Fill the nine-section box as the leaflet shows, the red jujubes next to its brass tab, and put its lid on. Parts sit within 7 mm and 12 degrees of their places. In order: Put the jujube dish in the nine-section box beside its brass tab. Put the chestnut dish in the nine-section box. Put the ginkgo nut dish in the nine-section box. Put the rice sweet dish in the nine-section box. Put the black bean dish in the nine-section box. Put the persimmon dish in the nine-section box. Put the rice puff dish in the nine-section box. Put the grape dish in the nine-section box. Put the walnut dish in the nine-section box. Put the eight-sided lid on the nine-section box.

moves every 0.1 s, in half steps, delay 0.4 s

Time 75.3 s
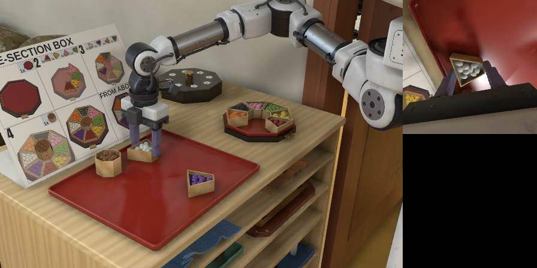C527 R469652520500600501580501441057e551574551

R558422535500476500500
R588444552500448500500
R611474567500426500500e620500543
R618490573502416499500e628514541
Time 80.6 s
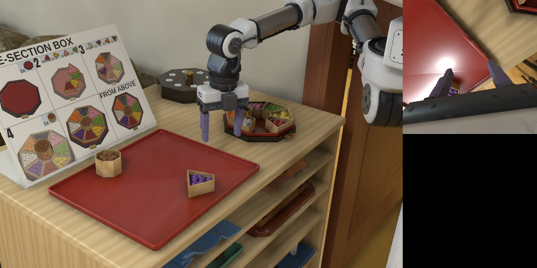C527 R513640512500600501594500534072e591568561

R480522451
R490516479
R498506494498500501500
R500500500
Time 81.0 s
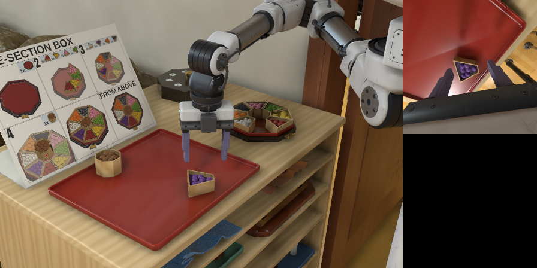C527 R505641492500600501599500512072e566570557

hold
hold
R501514502
R503528503500498500500
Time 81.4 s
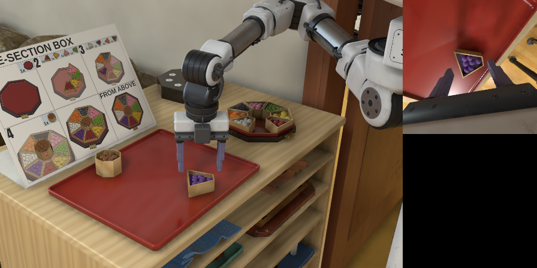C527 R502644486500600501600500508072e559570554

R503532503
R501528502
R500522500
R500520500
R500512500
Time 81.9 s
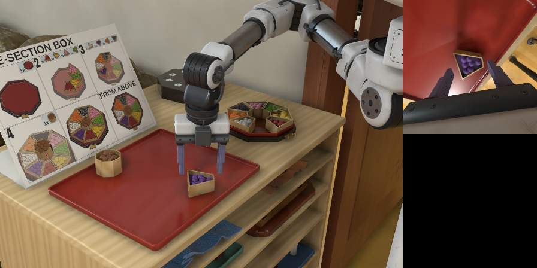C527 R503647486500600501600500509072e559572555

R500506500
hold
hold
hold
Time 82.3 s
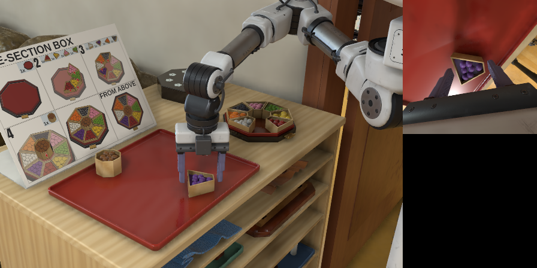C527 R503652486500600501600500509072e558574555

R500500500500500500481
hold
hold
hold
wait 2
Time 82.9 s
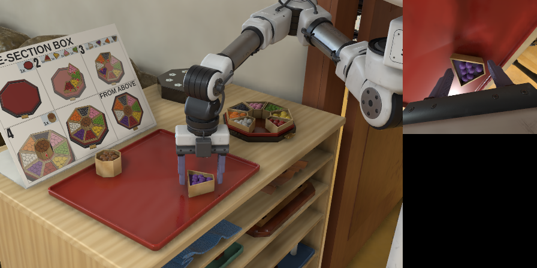C527 R503653486500600501600500509072e558574555

R500488500
R500466500
R507438512500498500500
R520416533500492500500
R538420564500472500500e593480527
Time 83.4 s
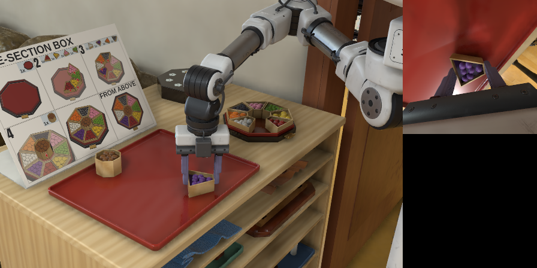C527 R503652486500600501600500509057e558574555

R555446597502444499500e621512539
R570476618500422497500
R574492626500412497500
R575500627502410499500
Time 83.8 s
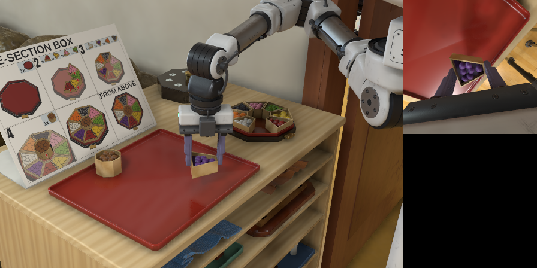C527 R505640490499600501599501513057e564569556

R575502627502408499500
R575504627502408499500
R574506626502408499500
R573514621502414499500
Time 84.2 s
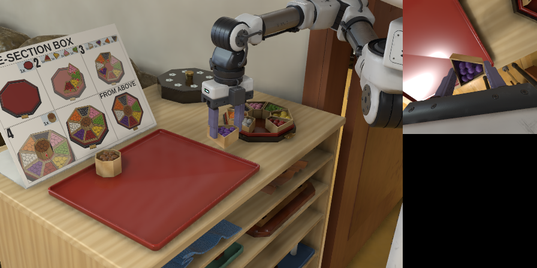C527 R518634513500600500579500561057e590574563

R568522613502424499500
R556532592502446499500
R534538560502472499500
R517534530502490499500
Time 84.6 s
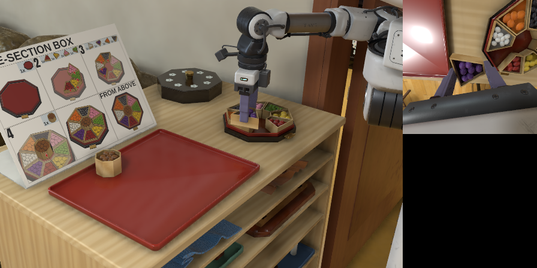C527 R533635538500600500528500596057e617584562

hold
R501506502
hold
R500500500
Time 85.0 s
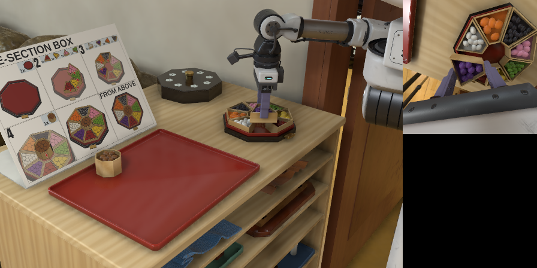C527 R542640553500600500497500600057e632592558

R500500500
R499504498
R499508496
R499510496e498512501
R499510498
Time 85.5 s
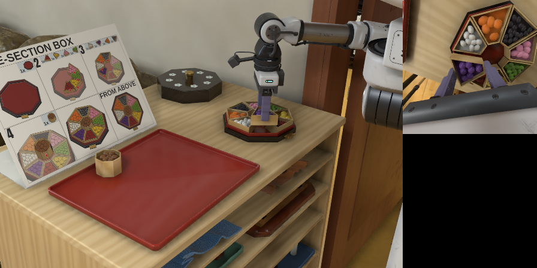C527 R543643554501600501496499600057e633593558

R500510500
R498512501
R500512503
R500512503
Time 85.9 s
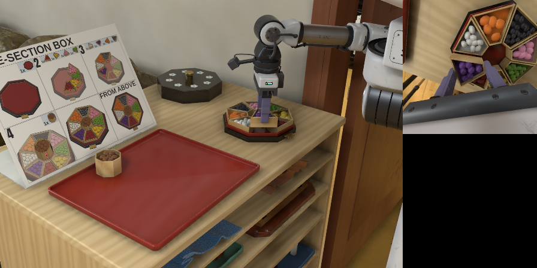C527 R543644553501600501496499600057e632594558

R501512502
R500512500
R500510500
R499510498
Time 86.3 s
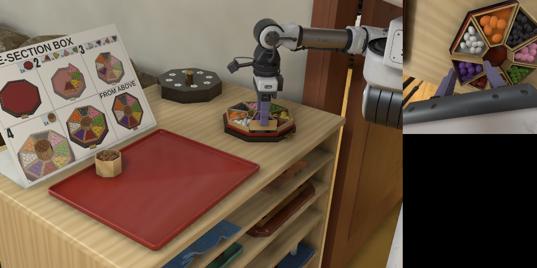C527 R543646554501600501496499600057e632596558

R500512497
R500512497
R502512499
R500510500
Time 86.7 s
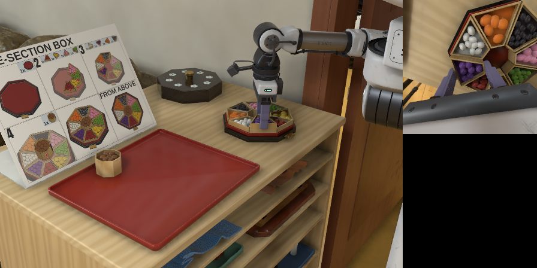C527 R543649554500600501496499600057e632597558

hold
hold
R500502500
hold
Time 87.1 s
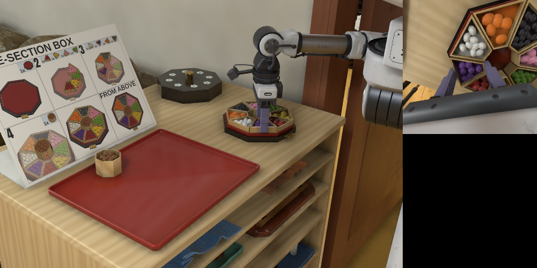C527 R543651554501600501496499600057e633598558

hold
R500502500500500500515
hold
hold
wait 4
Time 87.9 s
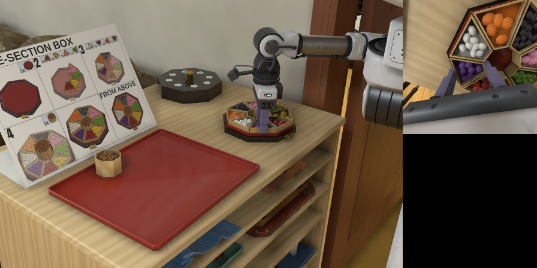C527 R543652554500600501496499600062e633599558

hold
R499480498
R493458495
R466442481
R435442466499498498500
R405460449
R389480442500496500500
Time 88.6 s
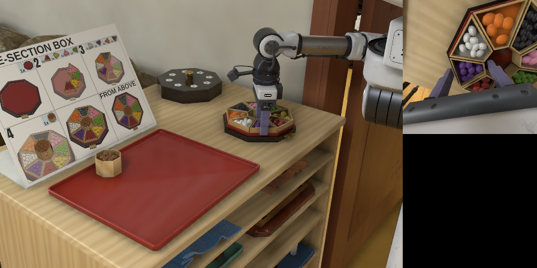C527 R543651553500600501496499600072e633598558

R381494435e367492525
R379498434498496501500e360494513
R379500434498496501500e362498503
R381500435
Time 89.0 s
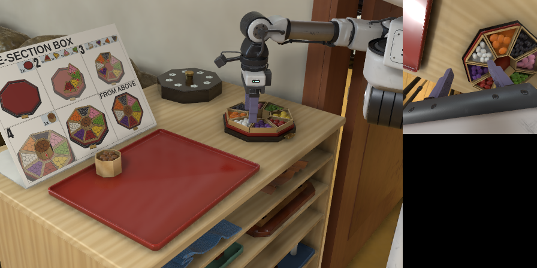C527 R532640548501600501495499600072e620591562

R381500435500496500500
R381502435500496500500
R379502437501496502500
R379500437500496503500
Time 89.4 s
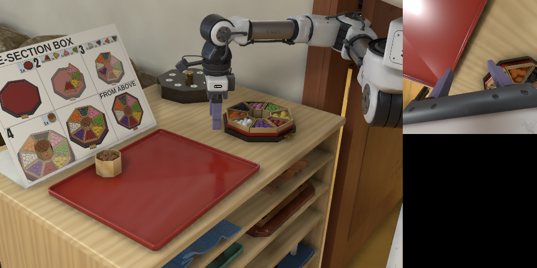C527 R508640535501600500493500600072e592589565

R381500435500496503500
R382502437
R389502442501496502500
R399504449
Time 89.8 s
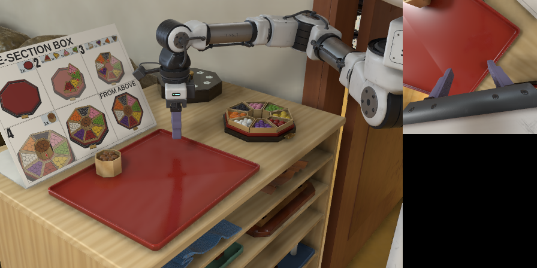C527 R484640522501600500490500600072e565588560

R423506460
R447506474
R473504489
hold
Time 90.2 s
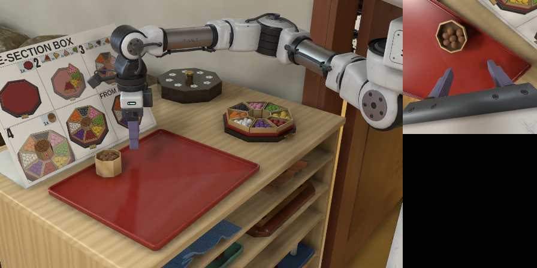C527 R461640509501600500488500599072e542587548

hold
hold
hold
R498512501500498500500
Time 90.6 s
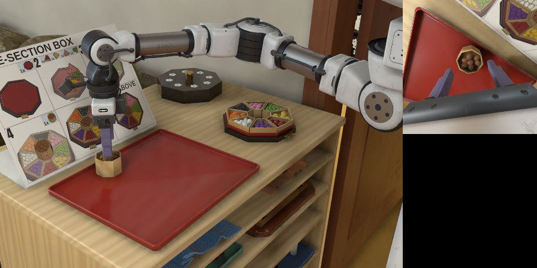C527 R449640503500600501487499599072e531587539

R497524500
R497530500499498498500e497526500
R498526501e497520500
R498522501e501516502
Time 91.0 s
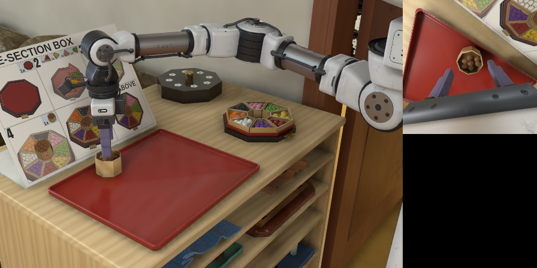C527 R449640503500600501487499599072e531587539

R500520500
R500512500
hold
hold
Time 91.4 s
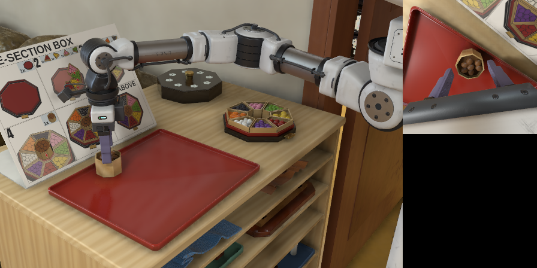C527 R448645503501600500486500599072e531591539

hold
R500500500500500500481
hold
hold
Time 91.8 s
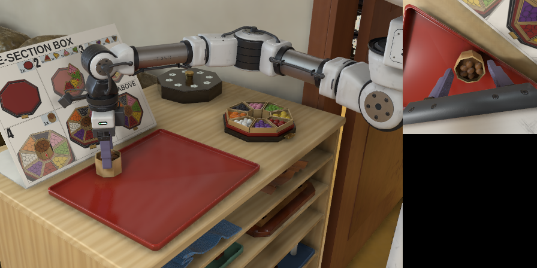C527 R448648503500600500486500599072e531592539

hold
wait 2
R500490500
R500470500
R511446507
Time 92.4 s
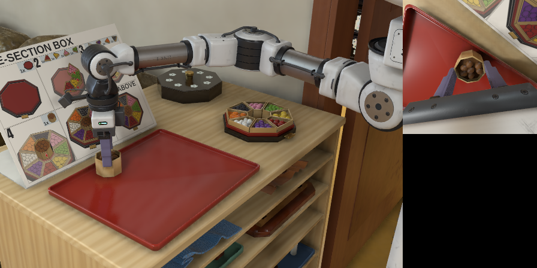C527 R448648503500600500486500599057e531592539

R531426521
R559430542
R584452560500502500500
R603478573
R610492578500504500500
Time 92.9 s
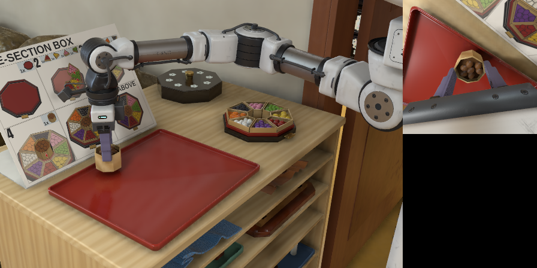C527 R449643503500600500486500599057e531590539

R612498578
R612500578499504498500
R612500578499504498500
R612500578e623512535
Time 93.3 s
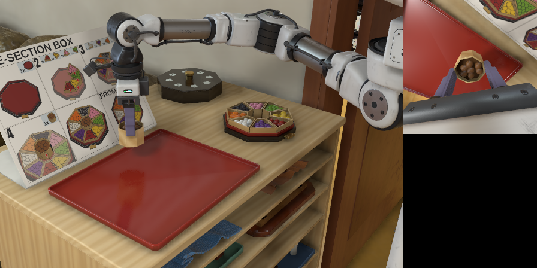C527 R464633514500600501487499599057e546585550

R612500578502504499500e627514527
R612502578
R611500579500504500500
R612502578499504498500
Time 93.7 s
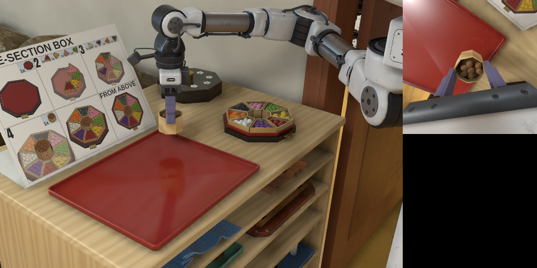C527 R486633530500600500490500599057e570585561

R612502578499506498500
R611504577e621488479
R607508575502504499500e615480472
R599514568e598490470
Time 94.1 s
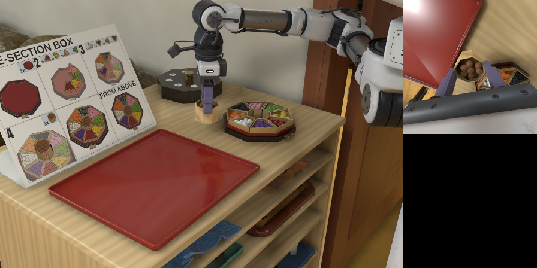C527 R508633545500600501492499600057e595587565

R577522555500502500500
R551528536
R527524519
R511512507
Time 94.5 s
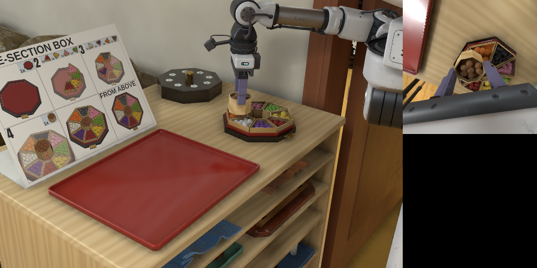C527 R530634560500600500495500600057e620586562

hold
R500500500
hold
hold
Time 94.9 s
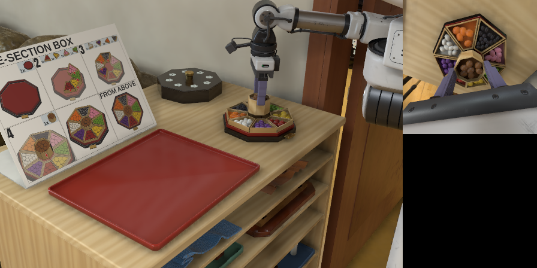C527 R542638568500600500496500600057e631589558

R500504500
R498508501
R498512501
R499510498
R500510500
R500510500
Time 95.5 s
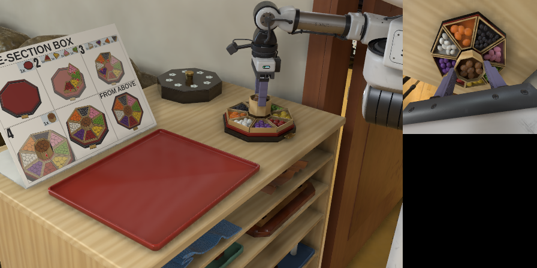C527 R542639569500600500496500600057e631589558

R500512500
R500512500
R500510500
R500510500
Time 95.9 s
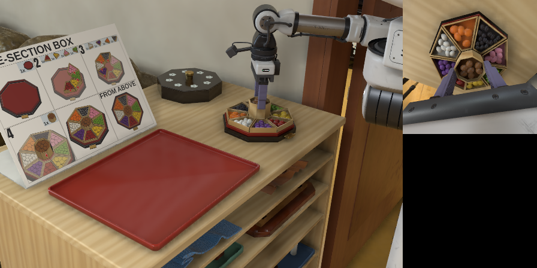C527 R542641569500600500496500600057e631590558

R500510500
R500512500
R500510500
R500512500
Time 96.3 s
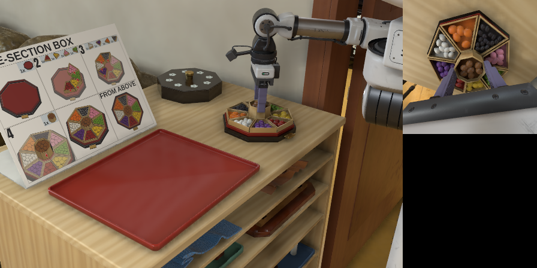C527 R542644569500600500496500600057e632592558

R500510500
R500510500
R500506500
hold
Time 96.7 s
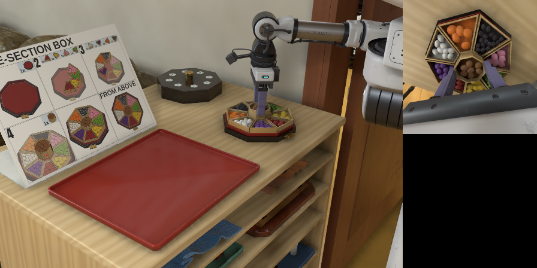C527 R542646569500600500496500600057e632593558

hold
R500502500500500500510
R500502500500500500509
hold
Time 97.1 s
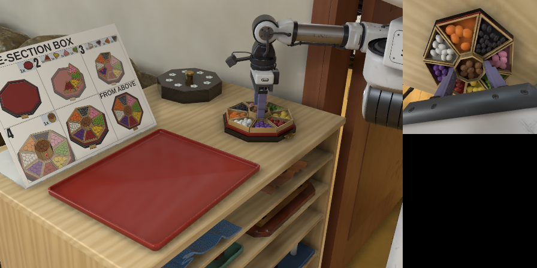C527 R542648569500600500496500600057e632593558

hold
hold
hold
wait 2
R500480500
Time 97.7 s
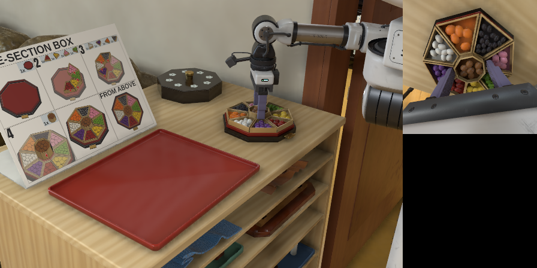C527 R542648569500600500496500600066e632594558

R495458504500502500500
R481436524503506500500
R463430549504514502500
R439444577507532505500
R423468595506548508500
R415490607508558509500
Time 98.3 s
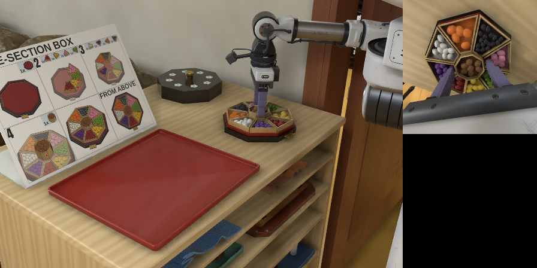C527 R542644569500600500496500600066e631592558

R413498612509560511500
R415502610510560512500
R415504610510560515500
R415506610510560515500
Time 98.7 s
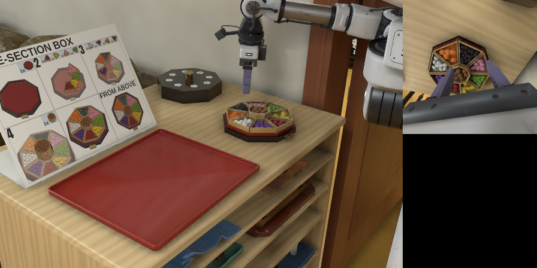C527 R533634580498600504511497599066e620585562

R414508609508558516500
R419510602507552515500
R428516592506542513500
R448520569505526509500
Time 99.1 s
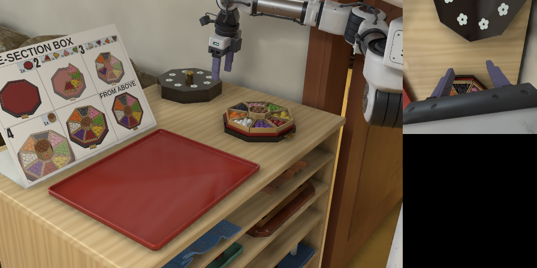C527 R514632604493599511554494584066e602584565

R468522545504514505500
R485516523
hold
R500502503
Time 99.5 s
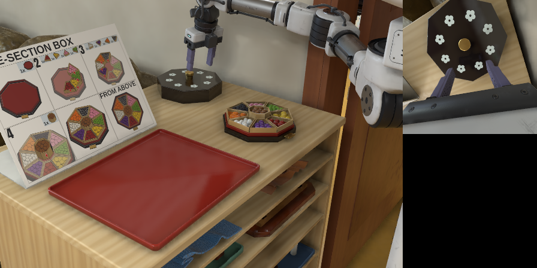C527 R498634625488598518580498560066e579586564

hold
hold
R493514504500498500480
R488528507
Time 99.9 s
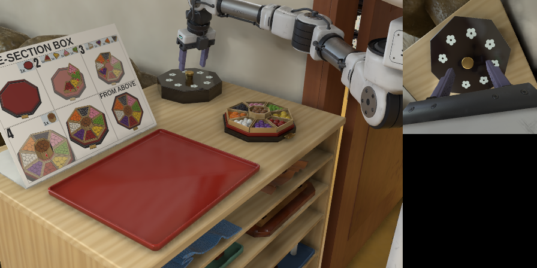C527 R493637631487597520584499555066e570588562

R488536507
R494532508
R497528505
R497524503
